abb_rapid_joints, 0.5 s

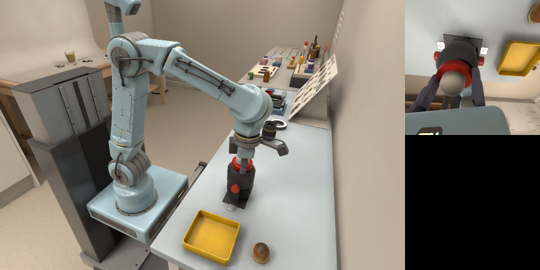R joints -6 8 -2 105 -22 80 141, 465 28 130, 0 0 -100, 34 -94 0, 61. Torso joints 302. Camera 567 -453 538, -36 77 -53, 90 43 0
MoveAbsJ [-5.8,7.7,-2.1,104.9,-22.3,79.6,141.2], vmax, fine, tool0;
g_MoveTo 61.2;
Set_torso [302.2];

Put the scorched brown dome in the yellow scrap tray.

MoveAbsJ [-4.4,5.2,-3.4,96.8,-25.0,87.6,137.6], vmax, fine, tool0;
g_MoveTo 68.7;
